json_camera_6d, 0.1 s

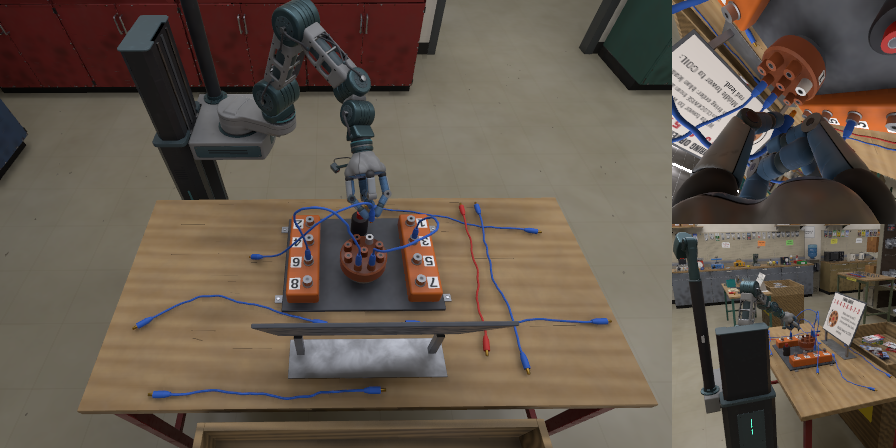R 93 -33 1022, 14 99 5, 98 -14 16, 10, tips 0 -13 159, -15 0 130, 0 15 158, 23 0 97. Base. Camera 990, 0 -62 -78
{"arm": {"position": [0.093, -0.033, 1.022], "rotation": [-0.164, -0.030, 0.986, 0.977, -0.145, 0.158], "gripper": 0.010, "thumb": [0.000, -0.013, 0.159], "index": [-0.015, 0.000, 0.130], "middle": [0.000, 0.015, 0.158], "ring": [0.023, 0.000, 0.097]}, "base": [0.000, 0.000, 0.000]}

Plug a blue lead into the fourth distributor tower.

{"arm": {"position": [0.111, 0.010, 1.017], "rotation": [-0.198, -0.013, 0.980, 0.971, -0.136, 0.195], "gripper": 0.000, "thumb": [0.000, 0.001, 0.151], "index": [-0.017, 0.000, 0.127], "middle": [0.000, -0.003, 0.148], "ring": [0.023, 0.000, 0.099]}, "base": [0.000, 0.000, 0.000]}
